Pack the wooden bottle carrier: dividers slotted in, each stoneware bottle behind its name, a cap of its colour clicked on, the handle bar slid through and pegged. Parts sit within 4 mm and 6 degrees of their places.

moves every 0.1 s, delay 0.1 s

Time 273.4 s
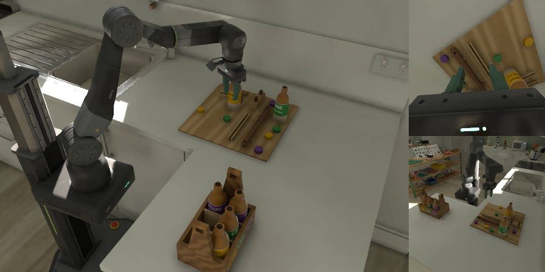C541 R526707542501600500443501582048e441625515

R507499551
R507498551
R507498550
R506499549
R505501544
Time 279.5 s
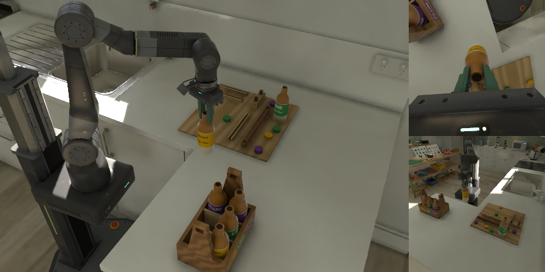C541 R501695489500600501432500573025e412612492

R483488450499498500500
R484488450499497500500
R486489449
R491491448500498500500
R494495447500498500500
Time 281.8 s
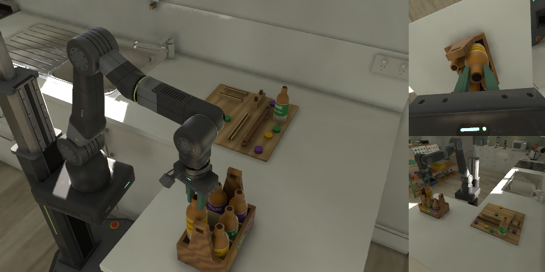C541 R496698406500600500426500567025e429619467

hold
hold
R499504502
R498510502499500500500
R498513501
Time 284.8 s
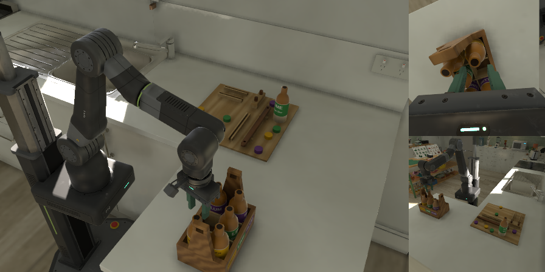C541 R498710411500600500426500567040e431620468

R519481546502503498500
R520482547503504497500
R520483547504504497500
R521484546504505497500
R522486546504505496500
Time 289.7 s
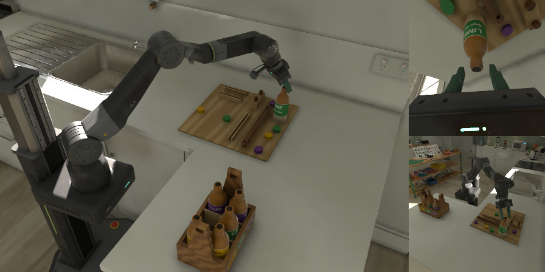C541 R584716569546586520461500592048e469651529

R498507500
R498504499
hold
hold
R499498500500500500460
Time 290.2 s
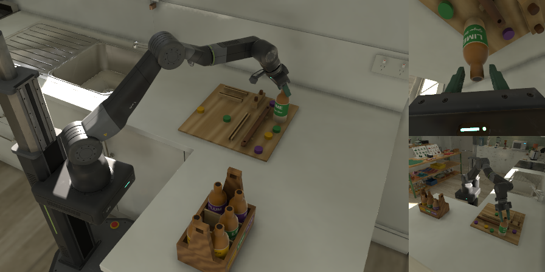C541 R583720568546586520461500592048e469652529

R499498500500500500460
R498499500500500500460
R498499499
R499499499500500500460
R499499499500500500475
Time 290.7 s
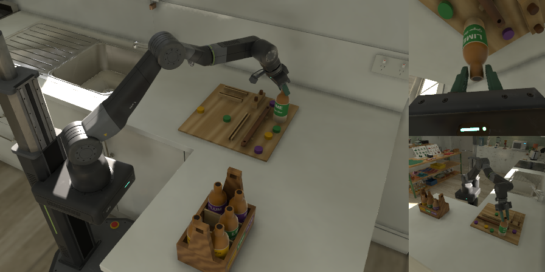C541 R583720569546587520461500592025e469652529

hold
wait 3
R497492497
R495485492
R489476480
R483470468
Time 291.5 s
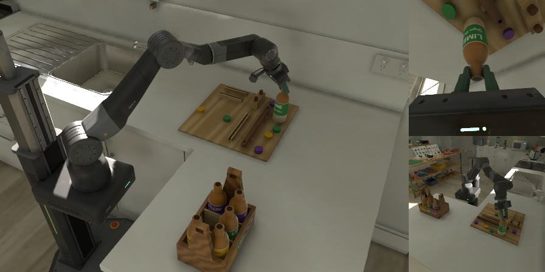C541 R582717566546587520461500592025e468651528

R479469460500501499500
R478471458
R478473459
R478473458
R478473457
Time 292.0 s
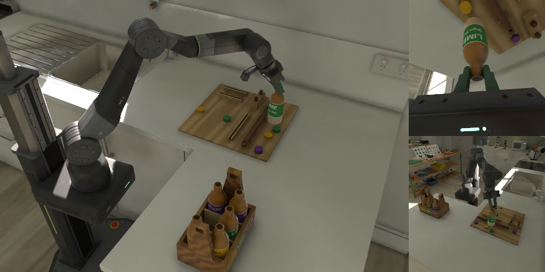C541 R571702544546586519461500592025e456634515

R478473457500501500500
R478474457
R478475457
R478474457500501499500
R477474457
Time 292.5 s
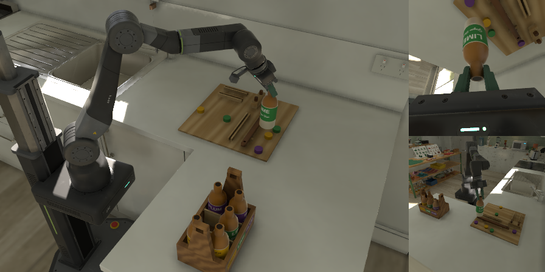C541 R560689521546587519462500593025e443623503

R477475457500501500500
R477476456
R478477456
R477477456500501499500
R476479456
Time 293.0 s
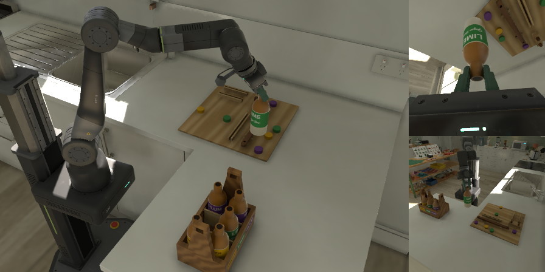C541 R548677497547586518464500593025e429617493

R475480456500501500500
R474480456
R474480457
R474479458500501500500
R474479458
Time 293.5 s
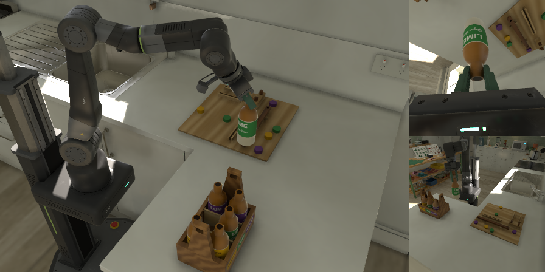C541 R534667473547586518465499594025e418614487

R475479457499501499500
R475480456499501499500
R474484456
R474488456500501500500
R474496455
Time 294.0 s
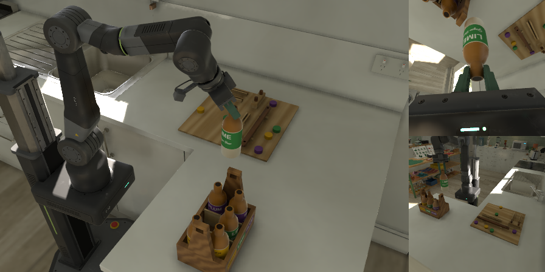C541 R520658449547586517466500594025e411612484

R474505456500501500500
R476517460500501500500
R479528465
R483538473500501500500
R487544480
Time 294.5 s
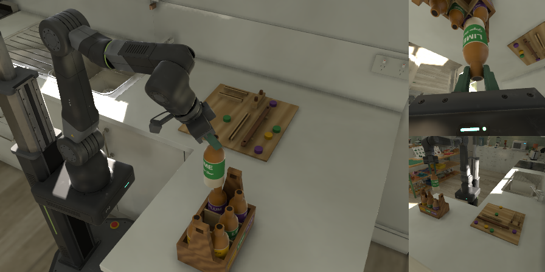C541 R508667427548586516468500595025e410613480

R491546488
R494545493
R496538497
R497528499
R498519500
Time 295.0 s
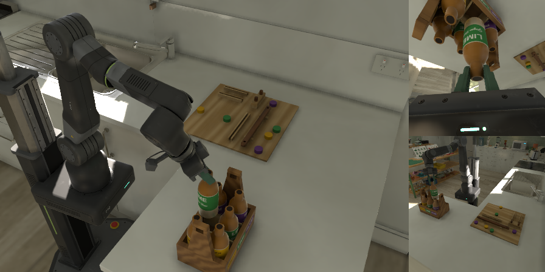C541 R505691422548586516468500595025e413613476

R498513501
R499506501
hold
hold
hold
hold
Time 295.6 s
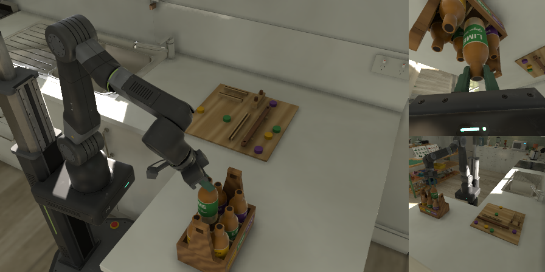C541 R505697422547586516468500595025e415614474

hold
R499498502
R499498503
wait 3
R499503500
R499509500499501499500
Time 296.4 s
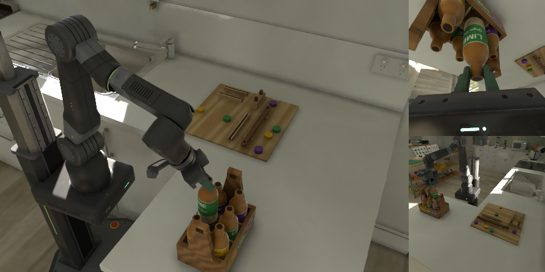C541 R505697422547587516468500595025e415614475

R499513500
R498515501500500500500
R498521501
R499526501
R499528501
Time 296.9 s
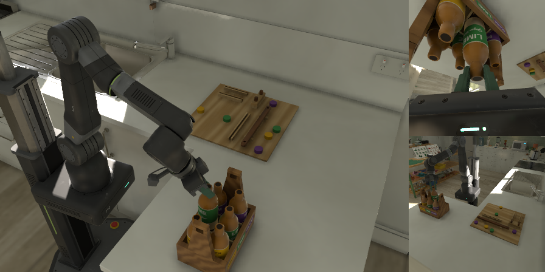C541 R505704422548586515469500595025e417615473

R498526501
R498519501
R498511501
R499504501
R498500501
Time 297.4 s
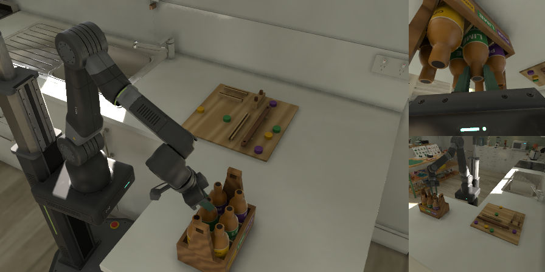C541 R505719422548586515469500595025e422617469

hold
hold
R499500501500500501515
hold
R499499501
hold
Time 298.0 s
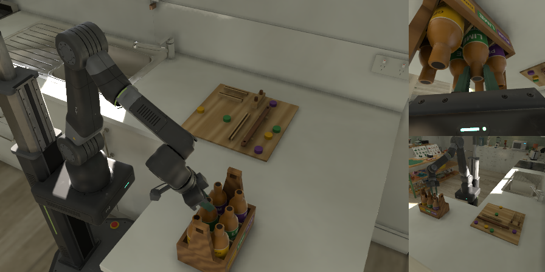C541 R505719422548586515469500595025e422617469

hold
hold
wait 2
R499491501
R499482501
R500475504
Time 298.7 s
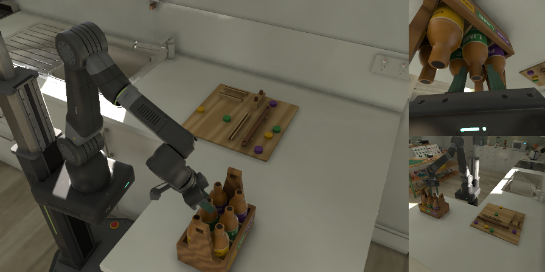C541 R505719422548587516469500595040e422616470

R502472509500500500512
R506469521
R510469533500500501500
R514471541500500502500
R517475544
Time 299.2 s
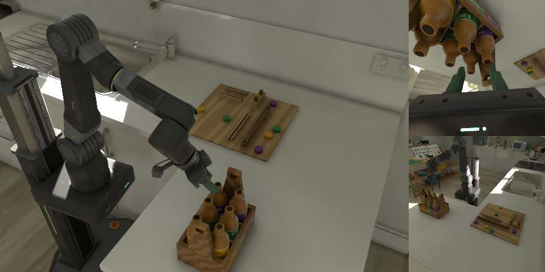C541 R507704428548587515469500595046e415614477

R519482545499500501500
R522489545
R526499544500501502500
R527509542500501503500
R527519539499502505500
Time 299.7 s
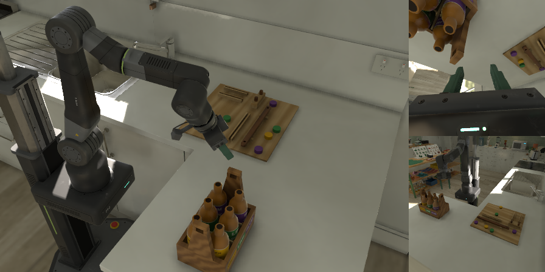C541 R519694455544589514470500595052e413613484

R526525537498503506500
R524528536498503506500
R522529536498503506500
R521529536498503507500
R519529537498503509500
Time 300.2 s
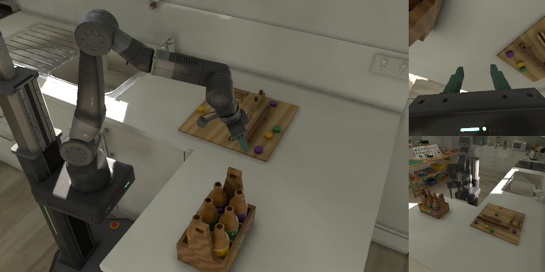C541 R534708475534594508475501597052e430617488

R517530538498503510500
R516530538498503511500
R516529538498503513500
R515529538497503513500
R515530538498502511500
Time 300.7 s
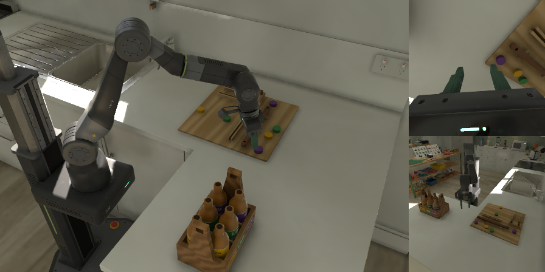C541 R544725496514599503481500598052e452628498

R515529537499501508500
R513526532500500505500
R510523526500500502500
R507517516
R503511509
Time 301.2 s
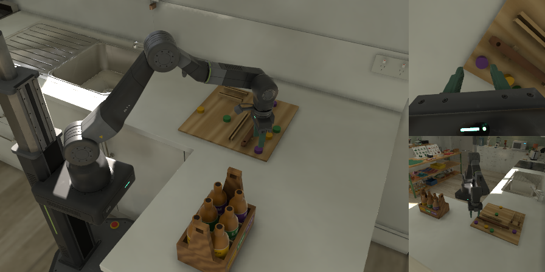C541 R553740515500600499483501598052e468643509

R501505503
hold
hold
hold
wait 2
R498499498
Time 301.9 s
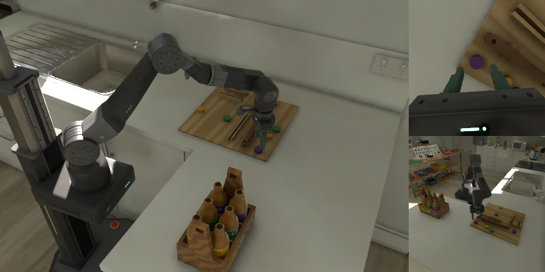C541 R554744518500600500483500598052e470645511

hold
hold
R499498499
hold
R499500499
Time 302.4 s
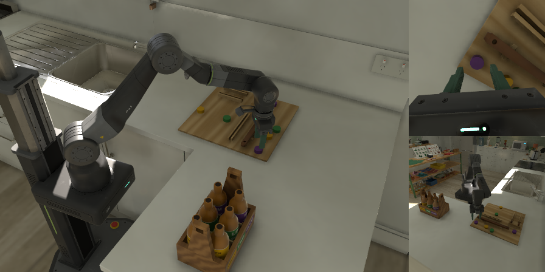C541 R554744517500600500483500598052e470645511

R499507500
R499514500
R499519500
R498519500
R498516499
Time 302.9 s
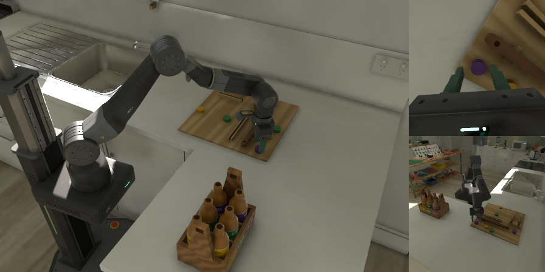C541 R554751517500600500483500598052e472647511

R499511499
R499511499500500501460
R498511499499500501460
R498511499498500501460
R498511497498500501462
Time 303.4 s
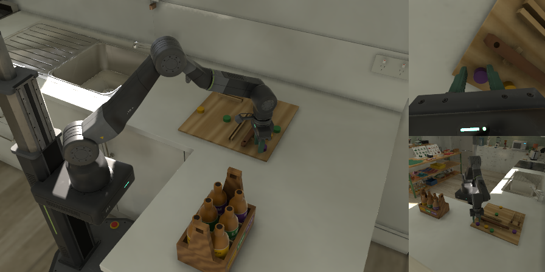C541 R554752519502600502482498598027e473648511

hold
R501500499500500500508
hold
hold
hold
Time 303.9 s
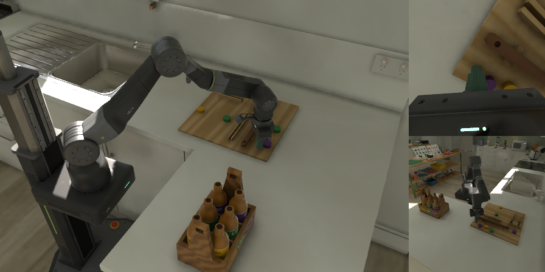C541 R554752518501600502482498598000e473648511

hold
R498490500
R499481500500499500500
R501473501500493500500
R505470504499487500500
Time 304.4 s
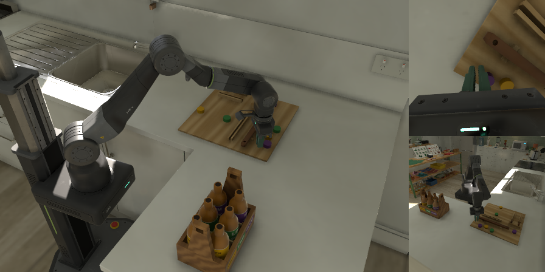C541 R554747518501600502480499598006e471646511

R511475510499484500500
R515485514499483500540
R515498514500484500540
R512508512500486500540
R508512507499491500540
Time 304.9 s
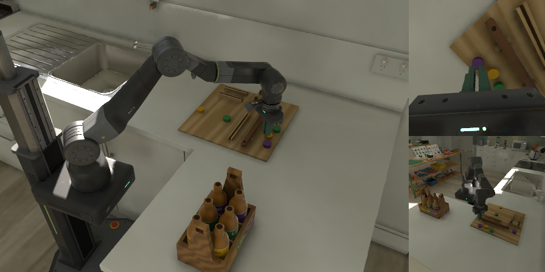C541 R561739524501600501452500588006e473649513

R503511503499496500540
R500506501
hold
hold
hold
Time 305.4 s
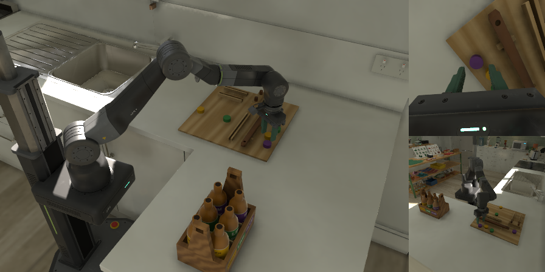C541 R563743526500600499447501585052e476653515

hold
hold
R499507498501500500500
R499515498
R499520498
R499520499
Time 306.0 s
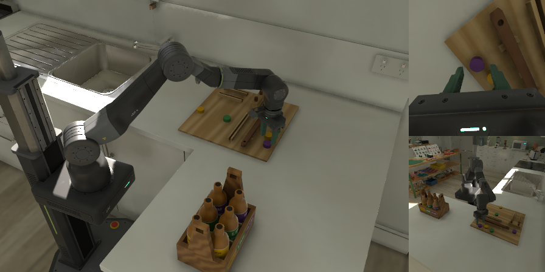C541 R563747525500600500447500585052e477655515

R498517499
R499511500
R499505500
hold
R498499499
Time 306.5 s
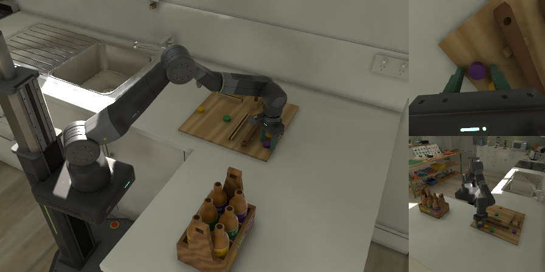C541 R563755525500600500447500585052e479658516

R498499499500500500460
R499499499500500500460
R499499500500500500460
hold
R499499500500500500460
R499499499500500500490
